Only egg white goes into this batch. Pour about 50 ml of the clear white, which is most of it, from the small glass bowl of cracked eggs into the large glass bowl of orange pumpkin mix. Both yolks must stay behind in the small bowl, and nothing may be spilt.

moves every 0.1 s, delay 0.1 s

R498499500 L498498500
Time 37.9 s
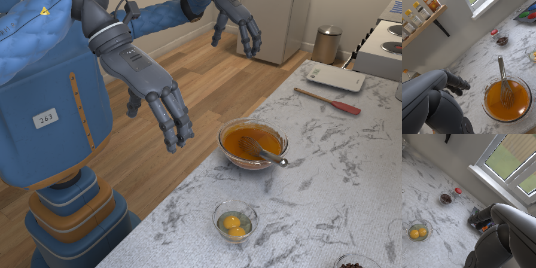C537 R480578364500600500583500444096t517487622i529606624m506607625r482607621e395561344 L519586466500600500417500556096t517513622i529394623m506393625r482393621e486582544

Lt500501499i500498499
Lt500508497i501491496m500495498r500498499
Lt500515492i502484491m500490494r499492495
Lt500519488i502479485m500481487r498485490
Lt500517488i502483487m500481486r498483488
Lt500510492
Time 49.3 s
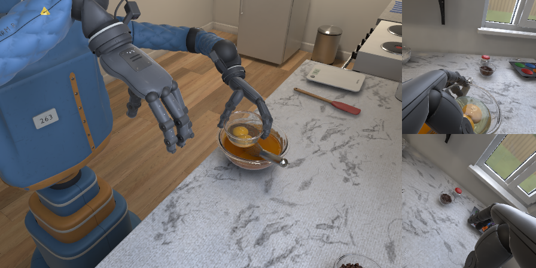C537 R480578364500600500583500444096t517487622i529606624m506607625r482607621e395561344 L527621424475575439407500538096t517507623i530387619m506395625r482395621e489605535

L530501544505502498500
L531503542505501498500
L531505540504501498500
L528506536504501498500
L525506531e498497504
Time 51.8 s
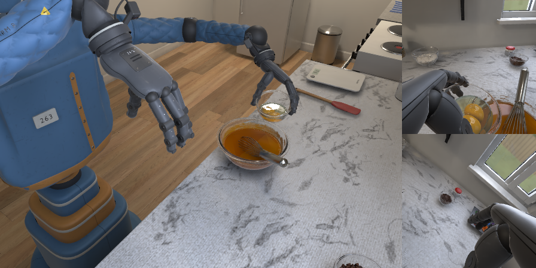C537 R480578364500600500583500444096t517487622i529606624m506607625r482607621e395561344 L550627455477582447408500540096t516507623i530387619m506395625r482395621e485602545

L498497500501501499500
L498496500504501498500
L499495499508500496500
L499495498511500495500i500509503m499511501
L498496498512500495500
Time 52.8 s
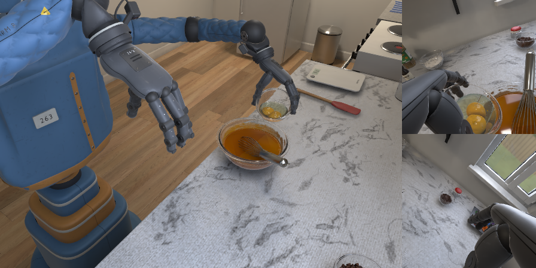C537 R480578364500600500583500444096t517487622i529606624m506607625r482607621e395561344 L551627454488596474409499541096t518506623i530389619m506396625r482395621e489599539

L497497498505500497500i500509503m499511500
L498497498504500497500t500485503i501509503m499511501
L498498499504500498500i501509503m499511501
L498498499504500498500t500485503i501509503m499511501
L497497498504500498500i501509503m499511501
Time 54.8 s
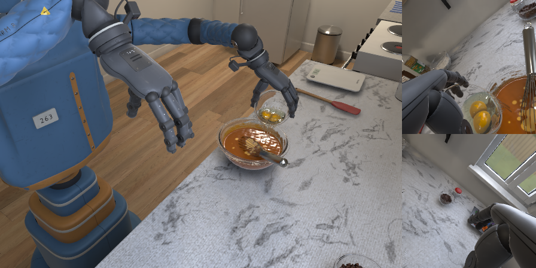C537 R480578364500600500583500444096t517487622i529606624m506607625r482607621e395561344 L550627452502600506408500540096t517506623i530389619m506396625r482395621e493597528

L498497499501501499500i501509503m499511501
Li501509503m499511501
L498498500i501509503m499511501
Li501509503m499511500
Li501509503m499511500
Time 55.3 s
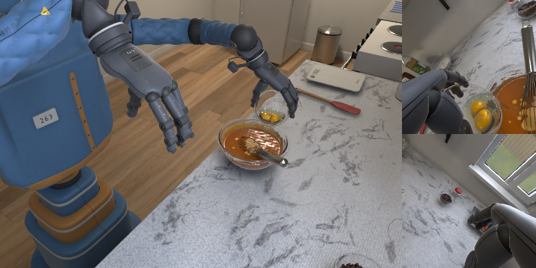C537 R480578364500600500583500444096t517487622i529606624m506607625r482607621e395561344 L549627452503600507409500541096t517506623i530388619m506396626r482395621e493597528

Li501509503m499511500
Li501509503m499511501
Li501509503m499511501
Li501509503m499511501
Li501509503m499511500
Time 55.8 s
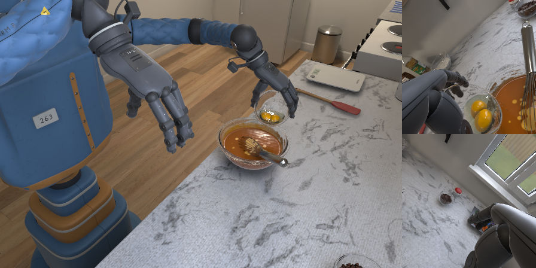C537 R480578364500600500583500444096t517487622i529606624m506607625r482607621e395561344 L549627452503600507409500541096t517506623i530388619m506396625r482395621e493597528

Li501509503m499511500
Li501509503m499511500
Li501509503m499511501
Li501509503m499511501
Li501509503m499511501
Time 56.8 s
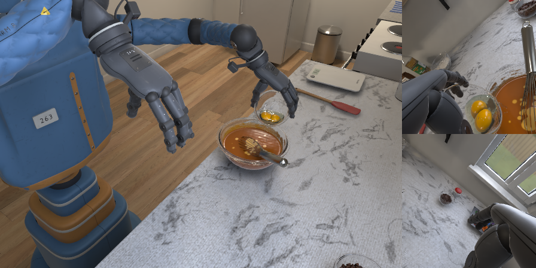C537 R480578364500600500583500444096t517487622i529606624m506607625r482607621e395561344 L549627452503600507409500541096t517506623i530388619m506396625r482395621e493597528

Li501509503m498511501
Li501509503m498511501
Li501509503m498512501
Li501509503m498512501
Li501509503m498511500
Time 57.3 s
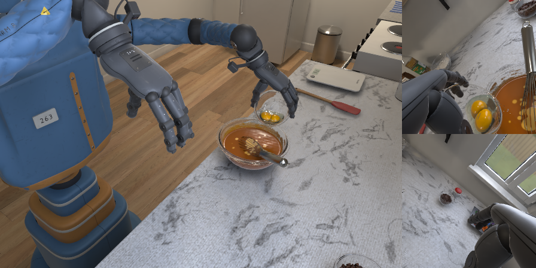C537 R480578364500600500583500444096t517487622i529606624m506607625r482607621e395561344 L549627452503600507409500541096t517506623i530388619m506396625r482395621e493597528

Li501509503m498511500
Li501509503m498511500
Li502509503m498511501
Li502509503m498511501
Li502509503m498511501
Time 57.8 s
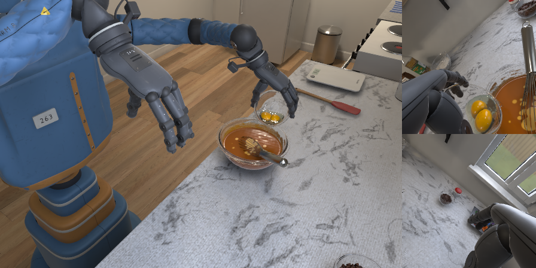C537 R480578364500600500583500444096t517487622i529606624m506607625r482607621e395561344 L549627452503600507409500541096t517506623i530388619m506396625r482395621e493597528

Li502509503m498512501
Li502509503m498512500
Li502509503m498512500
Li502509503m498511500
Li502509503m498511501
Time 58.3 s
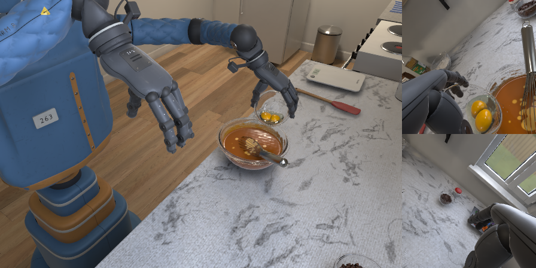C537 R480578364500600500583500444096t517487622i529606624m506607625r482607621e395561344 L549627452503600507409500541096t517506623i530388619m506396625r482395621e493597528

Li502509503m498511501
Li502509503m498512501
Li502509503m498512501
Li502509503m498512501
Li502509503m498511500
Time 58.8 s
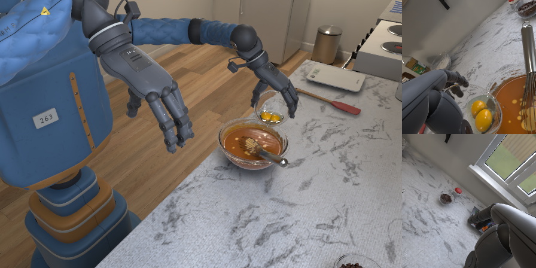C537 R480578364500600500583500444096t517487622i529606624m506607625r482607621e395561344 L549627452503600507409500541096t517506623i530388619m506396626r482395621e493597528

Li502509503m498511500
Li502509503m498512500
Li502509503m498512501
Li502509503m498511501
Li502509503m498511501
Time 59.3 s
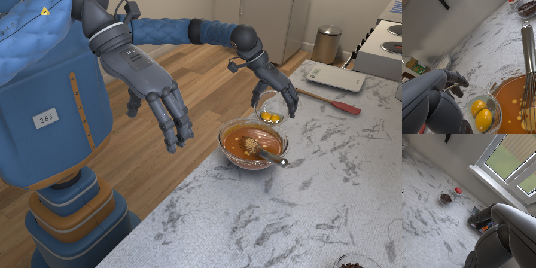C537 R480578364500600500583500444096t517487622i529606624m506607625r482607621e395561344 L549627452503600507409500541096t517506623i530388619m506396625r482395621e493597528

Lt500487503i502509503m498512501
Li502509503m498512500
Li502509503m498511501
Li502509503m498511501
Li502509503m498511501
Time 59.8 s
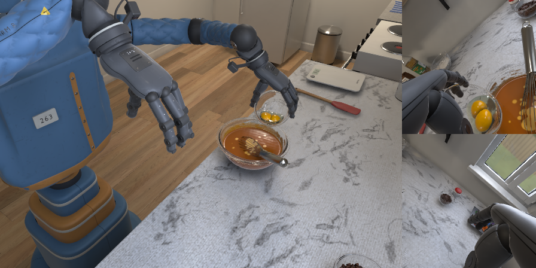C537 R480578364500600500583500444096t517487622i529606624m506607625r482607621e395561344 L549627452503600507409500541096t517508623i530388619m506396626r482395621e493597528

Li502509503m498511501
Li502509503m498512501
Li502509503m498512501
Li502509503m498512501
Li502509503m498511501
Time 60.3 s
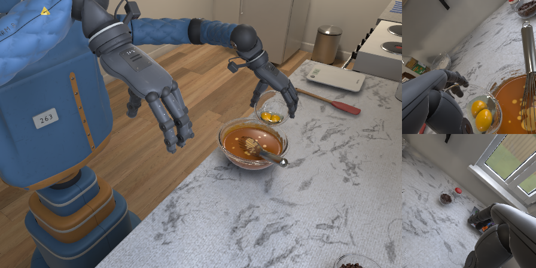C537 R480578364500600500583500444096t517487622i529606624m506607625r482607621e395561344 L549627452503600507409500541096t517508623i530388619m506396626r482395621e493597528

Li502509503m498511501
Li502509503m498511500
Li502509503m498512500
Li502509503m498512500
Li502509503m498511501
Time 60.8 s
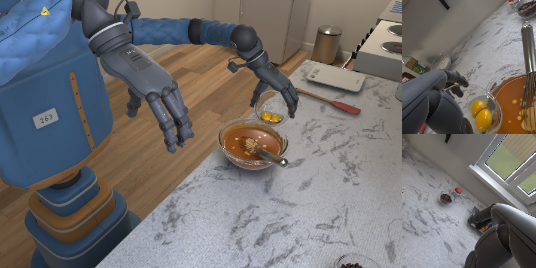C537 R480578364500600500583500444096t517487622i529606624m506607625r482607621e395561344 L549627452503600507409500541096t517508623i530388619m506396625r482395621e493597528

Lt501485503i502509503m498511501
Li502509503m498511501
Li502509503m498512501
Li502509503m498512501
Li502509503m498511501
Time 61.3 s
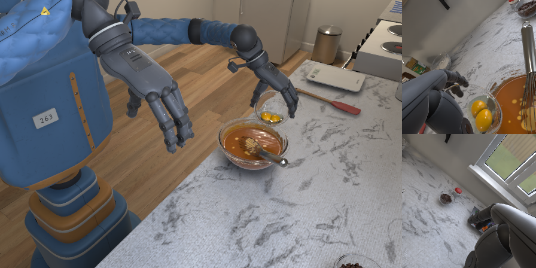C537 R480578364500600500583500444096t517487622i529606624m506607625r482607621e395561344 L549627452503600507409500541096t517508623i530388619m506396626r482395621e493597528

Li502509503m498511501
Li502509503m498511501
Li502509503m498512500
Li502509503m498512500
Li502509503m498511500
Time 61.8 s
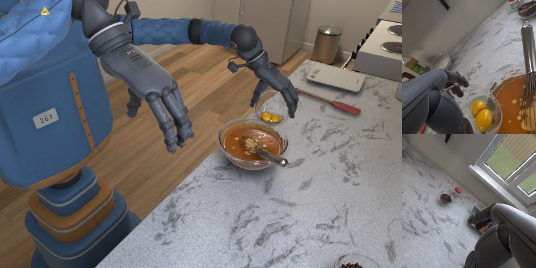C537 R480578364500600500583500444096t517487622i529606624m506607625r482607621e395561344 L549627452503600507409500541096t517508623i530388619m506396625r482395621e493597528

L499497501498499501500i502509503m498511501
L499498503495498503500i502509503m498511501
L500498505492499504500i502509503m498511501
L501498505489500505500i502509503m498512501e496500512
L501498505486500506500i502509503m498512501
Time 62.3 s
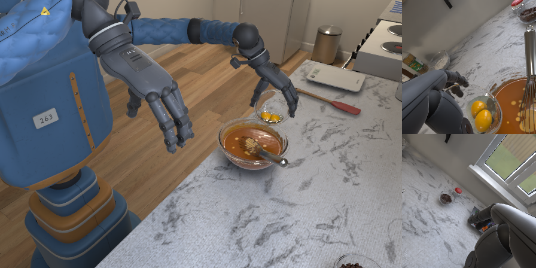C537 R480578364500600500583500444096t517487622i529606624m506607625r482607621e395561344 L550627453497600496408499540096t517508623i530388619m506396626r482395621e491597532

L501497505485500507500i502509503m498512501
L501497505485500507500i502509503m498511501
L501497505485500507500i502509503m497511501
L500497504485500507500i502509503m497512501
L500496504485500506500i502509503m497512500
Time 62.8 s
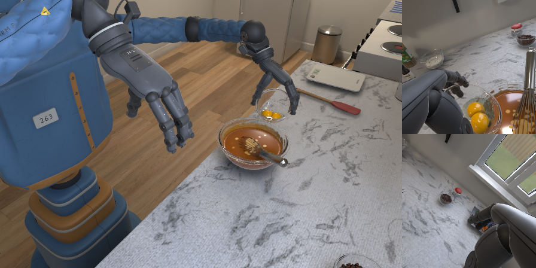C537 R480578364500600500583500444096t517487622i529606624m506607625r482607621e395561344 L551626455484593468408499540096t517508623i530388619m506396626r482395621e488599540

L500497504485500506500i502509503m497512500
L499498502485500507500i502509503m497511500
L492497494488499506500i502509503m497511501
L482494482492499504500i503509503m497512501
L472490471494499502500i503509503m497512501
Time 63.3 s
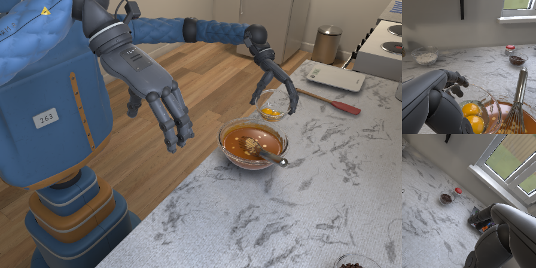C537 R480578364500600500583500444096t517487622i529606624m506607625r482607621e395561344 L549626453476581447408499540096t517508623i530388619m506396625r482395621e485602544

L467489464496499501500i503509503m497512501
L466491461496499501500i503509503m497512501e507501487
L468491459496499502500i503509503m497512501
L469493459496499502500i503509503m497512501
L469496458496498502500i503509503m497512501
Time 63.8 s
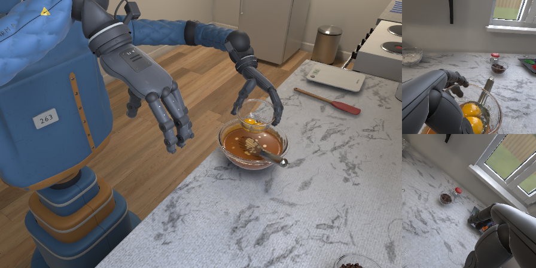C537 R480578364500600500583500444096t517487622i529606624m506607625r482607621e395561344 L531621430474576440407499538096t517508623i530388619m506396626r482395621e488604538

L471499457495498502500i503509503m497512501
L474501455495498502500i503509503m497512501
L478505454495498502500i503509503m497512501
L481510454495499502500i503509503m497512501e505514461
L486515454495499501500i503509503m497512501
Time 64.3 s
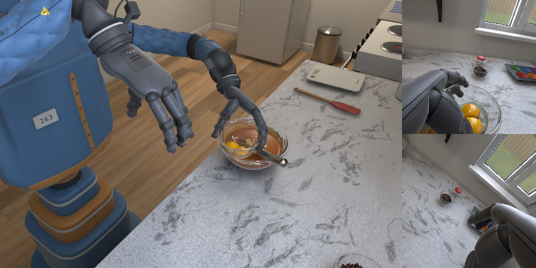C537 R480578364500600500583500444096t517487622i529606624m506607625r482607621e395561344 L519624404473569432406498535096t517508623i530388619m506396626r482395621e492611520

L491519455495498501500i503509503m497512501
L496525457496498501500i503509503m497512501
L499528459497499501500i503509503m497512501
L500530462497499501500i503509503m497512501
L500531467i503509503m497512501
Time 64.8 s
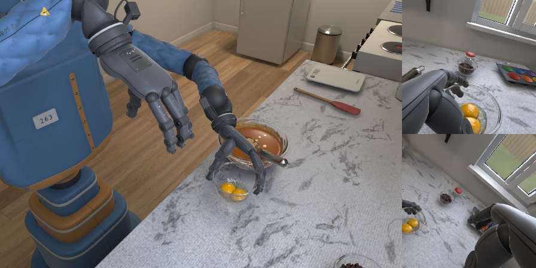C537 R480578364500600500583500444096t517487622i529606624m506607625r482607621e395561344 L517638380473563427406499533096t517508623i530388619m506396626r482395621e490621500

L499529475499499500500i503509503m497512501e491511474
L499525484i503509503m497512501
L499520491i503509503m497512501
L498516496i503509503m497512501
L499511499i503509503m497512501
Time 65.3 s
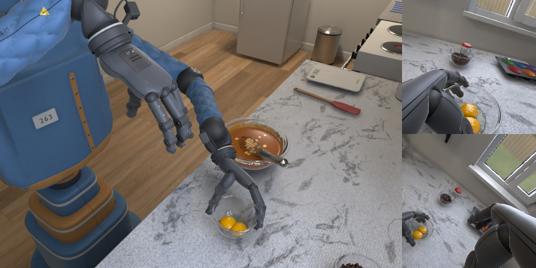C537 R480578364500600500583500444096t517487622i529606624m506607625r482607621e395561344 L517652371474562426405499533096t517508623i530388619m506396626r482395621e486627491

L499508500i503509503m497512501
L499504500i503509503m497512501
Li503509503m497512501
Li503509503m497512501
Li503509503m497512501
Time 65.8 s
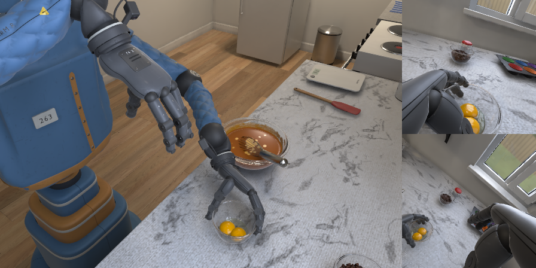C537 R480578364500600500583500444096t517487622i529606624m506607625r482607621e395561344 L517654371474562426405499532096t517508623i530388619m506396626r482395621e485628490

Li503509503m497512501
Lt500489502i502507502m498509500
Lt500496501i501502501m499503500
Lt500501500i500499500m500499500
Lt500501500i500499499m500499500r500498500
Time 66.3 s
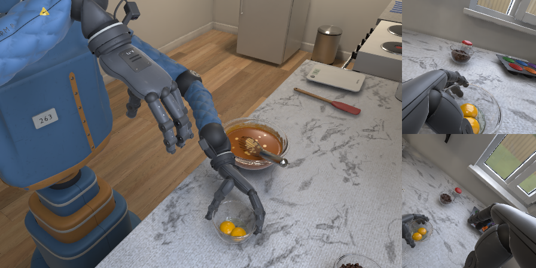C537 R480578364500600500583500444096t517487622i529606624m506607625r482607621e395561344 L517654371474562426405499532096t517509623i530388619m506395625r482395621e485628490

Lt500501500i500499499m500498499r500497500
Lt500501500i500498498m500498498r500497499
Lt500504499i501494496m500494497r499494497
Lt500515492i501488491m500488493r499490494
Lt500521488i502486490m500485490r499487491
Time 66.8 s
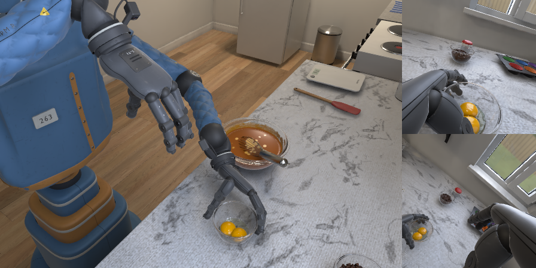C537 R480578364500600500583500444096t517487622i529606624m506607625r482607621e395561344 L517655371474562426405499532096t517518620i531380614m506388622r481388618e485628490

Lt500518488m500486490r498486489
Lt500509493m500490493r499490492
Lt500503496i500499499m500493495r499493494
hold
hold
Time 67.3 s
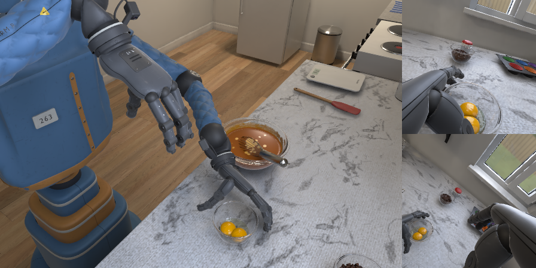C537 R480578364500600500583500444096t517487622i529606624m506607625r482607621e395561344 L517655371474562426405499532096t517535608i532370607m506372611r480373607e485628490

Lr500499500
hold
Li500501501
Li500502502
hold
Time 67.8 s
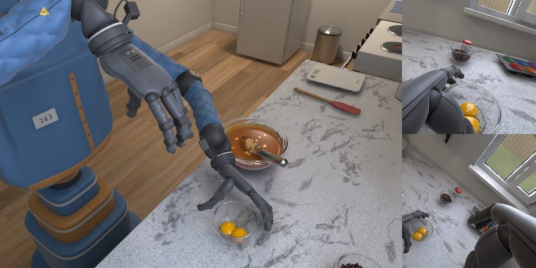C537 R480578364500600500583500444096t517487622i529606624m506607625r482607621e395561344 L517655371474562426405499532096t517535608i532371607m506371610r480371606e485628490

hold
hold
L499499501
L500499502
hold
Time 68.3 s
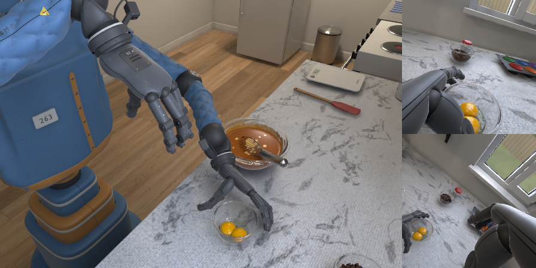C537 R480578364500600500583500444096t517487622i529606624m506607625r482607621e395561344 L517655371474562426405499532096t517535608i532372608m506371610r480372606e485628490

hold
hold
L499490503
L501480507
L503471512
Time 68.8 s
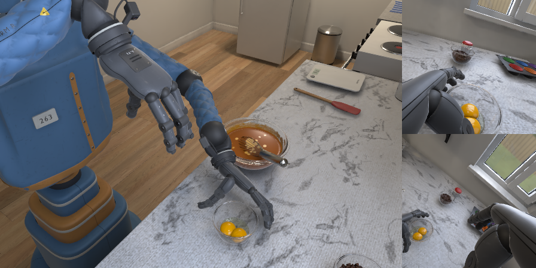C537 R480578364500600500583500444096t517487622i529606624m506607625r482607621e395561344 L518652372474562426405499532096t517535608i532372608m506371610r480372606e486628491

L504465514e511482512
L505462517
L505461518
L505464518
L505468517
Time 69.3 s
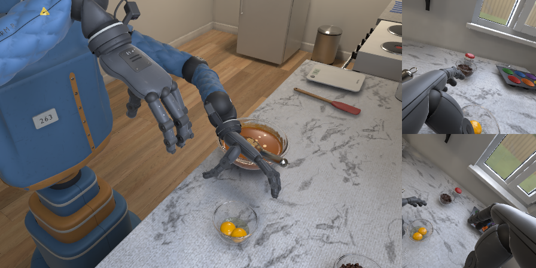C537 R480578364500600500583500444096t517487622i529606624m506607625r482607621e395561344 L521633381474562426405499532096t517535608i532372608m506371610r480372606e491619499

L503476513
L502483509
L500492505
hold
hold
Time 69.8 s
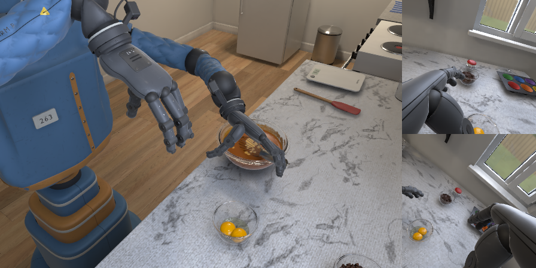C537 R480578364500600500583500444096t517487622i529606624m506607625r482607621e395561344 L522625386474562426405499532096t517535608i532372608m506371610r480372606e493614504

L499499500
hold
hold
hold
hold
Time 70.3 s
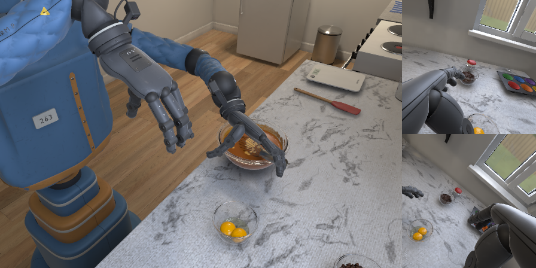C537 R480578364500600500583500444096t517487622i529606624m506607625r482607621e395561344 L522625386474562426405499532096t517535608i532372608m506371610r480372606e493614504

hold
hold
hold
hold
hold
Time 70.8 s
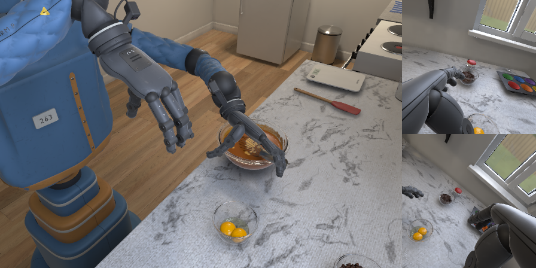C537 R480578364500600500583500444096t517487622i529606624m506607625r482607621e395561344 L522625386474562426405499532096t517535608i532372608m506371610r480372606e493614504

hold
hold
hold
hold
hold
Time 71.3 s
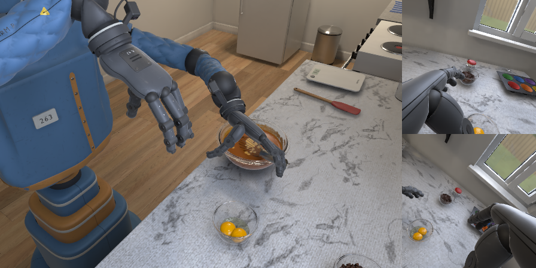C537 R480578364500600500583500444096t517487622i529606624m506607625r482607621e395561344 L522625386474562426405499532096t517535608i532372608m506371610r480372606e493614504

hold
hold
hold
hold
hold
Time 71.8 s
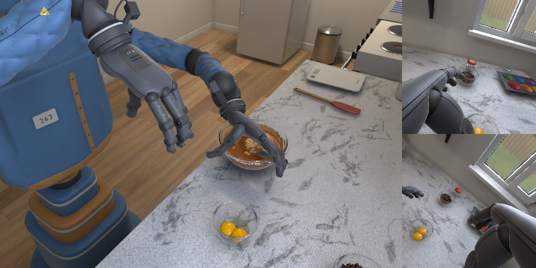C537 R480578364500600500583500444096t517487622i529606624m506607625r482607621e395561344 L522625386474562426405499532096t517535608i532372608m506371610r480372606e493614504

done
